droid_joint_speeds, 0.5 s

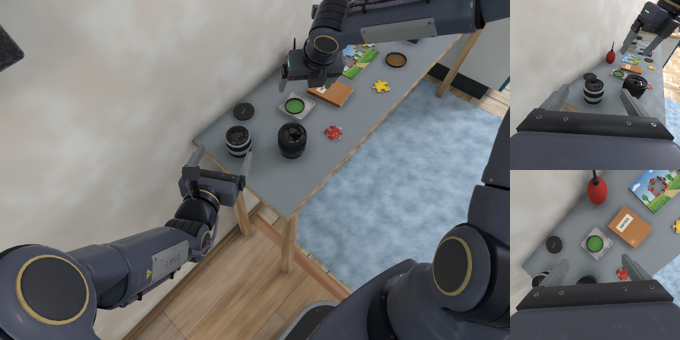R joints 57 39 50 96 -72 50 -116, 523 -423 128, 31 -14 -94, -63 -77 -10, 100. L joints -16 69 5 97 137 45 -5, 539 -168 107, 49 -83 -26, -86 -50 0, 98. Torso joints 540. Base. Camera 193 36 710, 39 -32 -87, -72 -69 -7

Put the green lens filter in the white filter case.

[0.01, -0.01, 0.01, 0.01, 0.00, 0.00, 0.00, 0.09, 0.00, 0.00, 0.00, 0.00, 0.00, 0.00, 0.00, 0.11, 0.000, 0.000, 0.000, 0.000]
